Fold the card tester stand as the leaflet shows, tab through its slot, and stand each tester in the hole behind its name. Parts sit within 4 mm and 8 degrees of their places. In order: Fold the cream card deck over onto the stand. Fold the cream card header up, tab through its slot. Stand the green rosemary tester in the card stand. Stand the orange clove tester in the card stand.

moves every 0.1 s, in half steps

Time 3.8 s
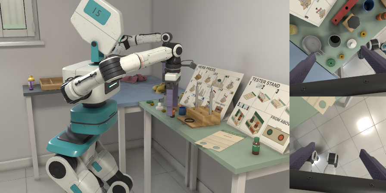C516 R534604566500600500473500404128e472549524 L540602733500600500473500404128e469545756

hold
R500496500 L500496500
R500484500e500484500 L500484500e500484500
R500468500e500466500 L500468500e500466500
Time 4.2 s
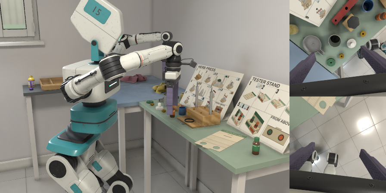C516 R534601566500600500473500404128e472548524 L540599733500600500473500404128e469543756

R500454500e500456500 L500454500e500456500
R500448500e501454502 L500446500e499454498
R500450500e501456502 L500450500e499454498
R500458500e500458500 L500460500e500458500
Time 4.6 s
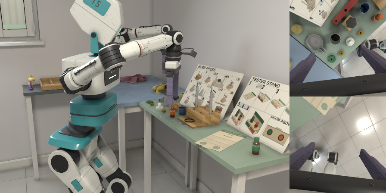C516 R533591566500600500473500404128e472538524 L540589733500600500473500404128e469533755

R500458500e500458500 L500460500e500458500
R500460500e500458500 L500460500e500460500
R500460500e500460500 L500460500e500460500
R500464500e499462498 L500464500e501462502
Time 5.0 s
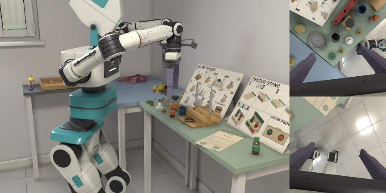C516 R534581566500600500473500404128e472529524 L540579733500600500473500404128e469524755

R500474500e501466496 L500474500e499466504
Re499482496 L500488500
L500498500
hold
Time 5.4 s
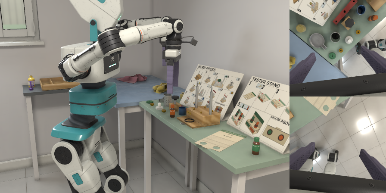C516 R534579566500600500473500404128e472525524 L540577733500600500473500404128e469520756

hold
hold
hold
L500502500
L500506500498496501500
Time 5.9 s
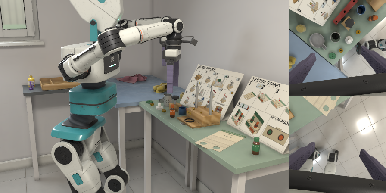C516 R534579566500600500473500404128e472524524 L540577733500600500473500404128e469520756

L498512501494492500500
L498518499490488501500
L496524495488486501500e497532518
L497532490486484502500e498544521
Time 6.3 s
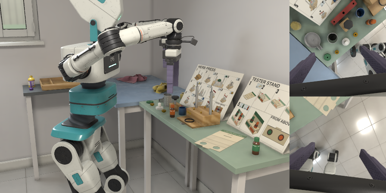C516 R534579566500600500473500404128e472524524 L539582732499600492483492402128e468524759

L497538484484482503500e500548521
L499542475483480505500e504554520
L501546466479478506500e508560519
L503548455478478509500e513564515
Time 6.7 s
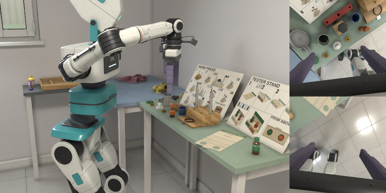C516 R534579566500600500473500404128e472524524 L539591726498597477499477403128e469536763

L505546440478480511500e524566510
L507546425478484511500e533570505
L509540412479486513500e542570500
L509534402481488514500e552562491
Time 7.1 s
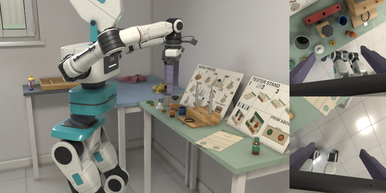C516 R533579566500600500473500404128e472525524 L541601709493592461514462409128e476551764

L508526391484492515500e560558484
Re500500500 L503518382488496516500e567548474
L499510377492498515500e571536466
L494500368496498514500e579520458
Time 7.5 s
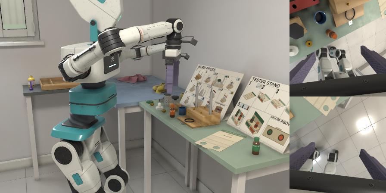C516 R533579566500600500473500404128e472524524 L541604682484587454522457412128e491562758

L489494376501502510500e576510453
L482490389506502507500e574494447
L476490397510502505500e572482441
L475488407513502502500e566470441
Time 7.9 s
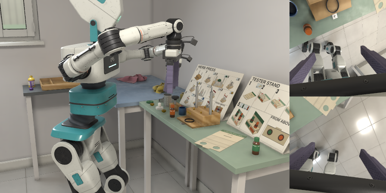C516 R534579566500600500473500404128e472525524 L537602658478589460522465409128e508562746

Re502502499 L474488418516502499500e557460439
L474490433520500496500e549452440
L476492447521498494500e539446443
L479494458522496491500e530440445
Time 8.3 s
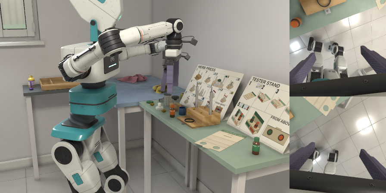C516 R534579566500600500473500404128e473525524 L532601644481595475522480405128e520551733

L484496467522496489500e522438448
R500498500 L487498479521494487500e515444452
L492498488519494486500e508448458
L496498493517494487500e504452463
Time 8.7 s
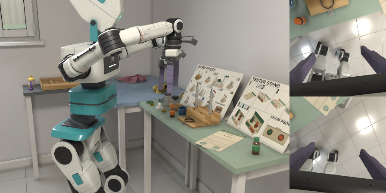C516 R534579566500600500473500404128e473525524 L530600640492599491525493403128e523538722

L499498496514494490500e499456469
L499500498512494490500
L500498500510494491500e498474480
L502498501507496494500
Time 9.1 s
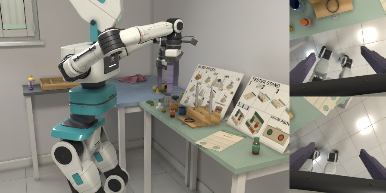C516 R534579566500600500473500404128e473525524 L530600640499600499529499404128e523530716

hold
hold
L500500500
hold
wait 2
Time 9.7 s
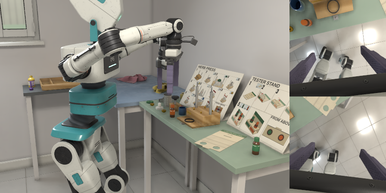C516 R534579566500600500473500404128e473525524 L530600640500600500530500405128e523530715

B502500496
B506500489
B510500480
B513500472
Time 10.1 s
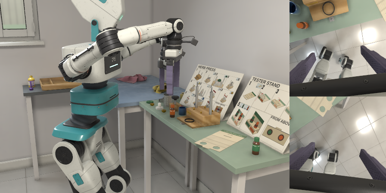C516 R533579562500600500470500405128e471525522 L532600636500600500527500404128e528530711

R499500498 L501500498 B517499465
L499500498 B521499458
B524499452
B527499445
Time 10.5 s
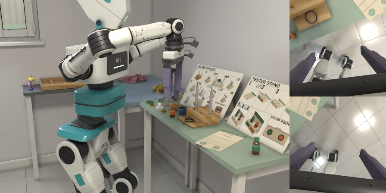C516 R531579543500600500456500410128e465525514 L541600617499600500512500401128e545530695

B530498439
R499502498 L499500498 B532498434
B534498430
L499500498 B536498426
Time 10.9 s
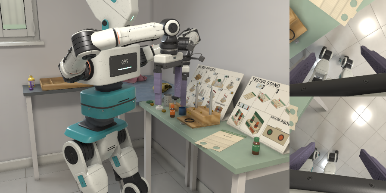C516 R523579518500600500438500421128e453525504 L548600588499600500491500400128e568530664

B538497423
R499500498 B539497421
B540497420
L500500500499500498500 B540497419
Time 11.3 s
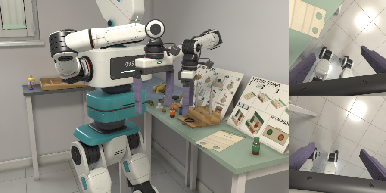C516 R508579491500600500421500439128e436525494 L549600553499600500467500406128e587530623

B539497419
R498500501 B539497420
B538497422
B537497424
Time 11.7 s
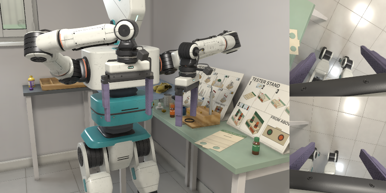C516 R486579469500600500408500460128e417525490 L541600519500600500445500416128e595530577

B535498427
B534498432
B531498437
B528498442
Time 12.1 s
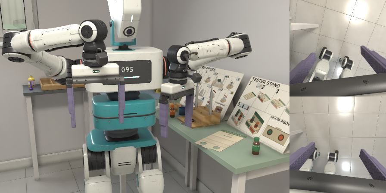C516 R465579455500600500402500479128e401525490 L529600492500600500429500429128e593529537

B525499447
R501498502 B523499454
B519500461
R502500499 L502500501 B515500469
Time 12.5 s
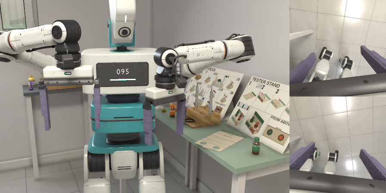C516 R450579449500600500400500492128e389525492 L518600478500600500421500439128e586529511

B512500476
B508500484
R502500499 B504500492
B501500500
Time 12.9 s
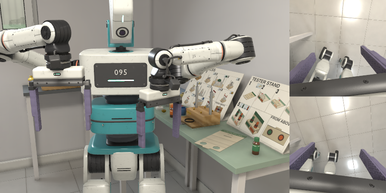C516 R444579447500600500400500497128e386525492 L514600473500600500418500443128e583530501

B500500507
B500500513
B500500519
B500500526
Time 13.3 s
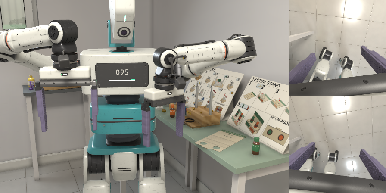C516 R450579445500600500400500492128e389525489 L518600475500600500421500439128e586530505

R502500499 L502500501 B500500532
B500500538
B500500544
B500500549
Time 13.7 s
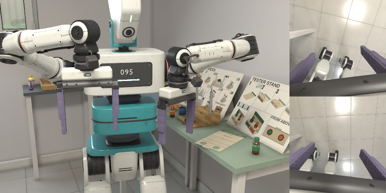C516 R466579443500600500402500480128e399525479 L530600481500600500429500430128e593530518

B500500554
B500500559
R502500501 B500500563
B500500567
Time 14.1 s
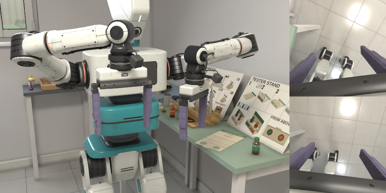C516 R490579443500600500407500462128e417525466 L546600492500600500443500418128e600530540

L501500502 B500500571
B500500574
B500500577
B500500579
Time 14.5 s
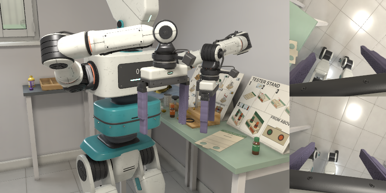C516 R515579448500600500417500444128e442525455 L560600507500600500461500408128e604530568

B500500581
B500500582
B500500583
B500500584
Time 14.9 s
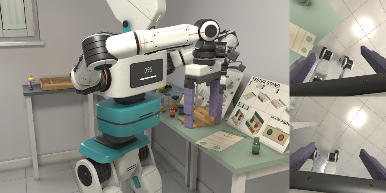C516 R548579463500600500436500423128e472525450 L574600533500600500488500401128e600530600

B500500583
B500500582
B500500581
B500500580
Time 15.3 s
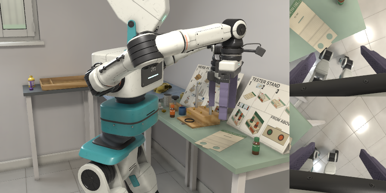C516 R573579484500600500458500409128e502525452 L580600558500600500514500401128e588530630

B500500577
B500500574
B500500571
B500500568
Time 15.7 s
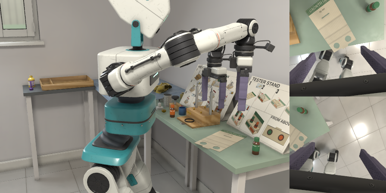C516 R589579508500600500479500402128e529525460 L580600581500600500536500407128e571530653

B500500564
B500500559
B500500554
B500500549
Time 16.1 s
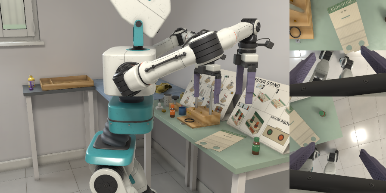C516 R598579528500600500497500400128e548525472 L577600599500600500552500414128e554530669

B500500544
R499500498 B500500538
B500500532
L501500498 B500500526
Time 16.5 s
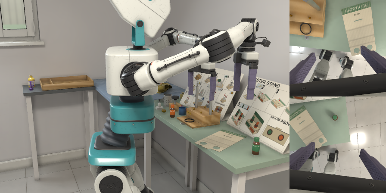C516 R602579542500600500508500400128e559525480 L573600610500600500561500421128e542530678

B500500520
B500500514
R501500498 B500500507
hold
